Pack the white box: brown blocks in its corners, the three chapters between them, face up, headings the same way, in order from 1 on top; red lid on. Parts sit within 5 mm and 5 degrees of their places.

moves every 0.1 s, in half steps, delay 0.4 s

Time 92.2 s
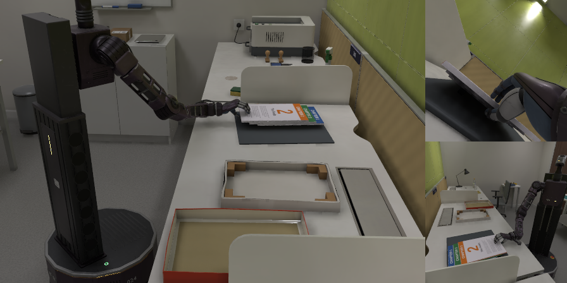C525 R535686739582557502557418501020t513520605i518553605m504552605r490551603l477555592e449658685

R500494500t505540478i499478489m501486493r501492496
R506466501501498498500t504533482i500477488m501484492r501490495
R511436502499496497500t504531484
R515414502498494496500t503530484r501491496
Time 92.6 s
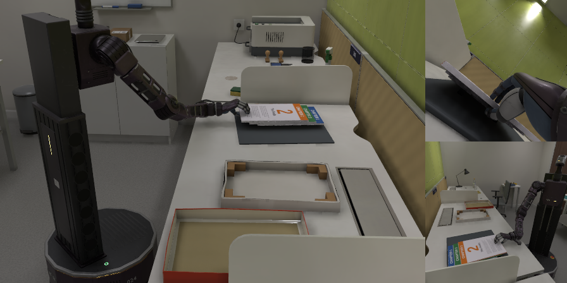C525 R535686739582557502557418502015t513523604i518550605m503552605r489549603l477549592e449658685

R516406501496492495500i499479490
R523402500495490490500
R531402500495490485500t503533482i499479490m499488495l500497500e536472476
R538404500494488482500i499478489e540464480
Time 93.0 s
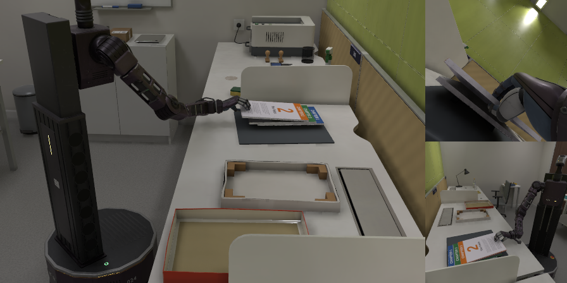C525 R536679739585553502553415503006t514531602i518549604m505550605r490548602l477548592e451658683

R544406501494486480500e541460483
R548408499493484477500i499476487
R545410500493484477500
R525406497494488482500t502530482i498475485m504488494l501497499
